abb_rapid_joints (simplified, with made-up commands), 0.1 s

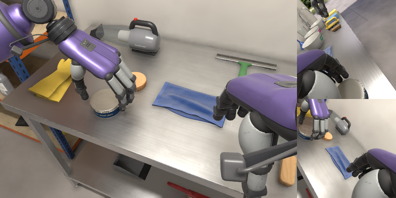R joints 81 39 -49 127 68 -101 50, 635 -174 204, 0 0 -100, 91 42 0, 168, tips 26 -19 216, 37 182 218, 7 183 220, -22 184 213, -49 181 180. L joints 76 43 -58 90 100 -81 -42, 774 264 53, -1 1 -100, -9 100 1, 127, tips 26 -4 218, 37 -158 220, 7 -157 220, -22 -160 213, -48 -154 192. Torso joints 395. Camera 350 -120 620, 62 30 -73, 40 -92 -4
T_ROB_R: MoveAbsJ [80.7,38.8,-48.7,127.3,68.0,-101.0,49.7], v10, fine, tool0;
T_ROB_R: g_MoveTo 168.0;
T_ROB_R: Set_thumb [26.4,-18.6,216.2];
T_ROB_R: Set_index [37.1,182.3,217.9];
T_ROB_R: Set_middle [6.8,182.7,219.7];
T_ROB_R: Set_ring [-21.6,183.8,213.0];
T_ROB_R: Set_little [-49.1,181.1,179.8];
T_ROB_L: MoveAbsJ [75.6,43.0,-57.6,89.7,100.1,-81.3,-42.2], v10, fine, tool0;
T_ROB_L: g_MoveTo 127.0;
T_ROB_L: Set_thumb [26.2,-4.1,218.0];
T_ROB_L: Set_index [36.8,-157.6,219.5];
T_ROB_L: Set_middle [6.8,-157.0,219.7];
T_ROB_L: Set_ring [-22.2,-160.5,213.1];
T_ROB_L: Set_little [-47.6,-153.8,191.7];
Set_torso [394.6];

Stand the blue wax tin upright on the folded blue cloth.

T_ROB_R: Set_thumb [26.0,-18.1,215.7];
T_ROB_R: Set_index [37.3,182.3,218.1];
T_ROB_R: Set_middle [6.7,183.0,219.7];
T_ROB_R: Set_ring [-21.5,184.1,212.9];
T_ROB_R: Set_little [-49.0,181.1,179.4];
T_ROB_L: MoveAbsJ [74.0,43.1,-57.7,89.8,99.2,-80.1,-43.1], v150, fine, tool0;
T_ROB_L: g_MoveTo 107.0;
T_ROB_L: Set_thumb [26.2,-14.1,218.0];
T_ROB_L: Set_index [36.8,-145.6,219.5];
T_ROB_L: Set_middle [6.8,-145.0,219.7];
T_ROB_L: Set_ring [-22.2,-149.5,213.1];
T_ROB_L: Set_little [-47.6,-143.8,190.7];
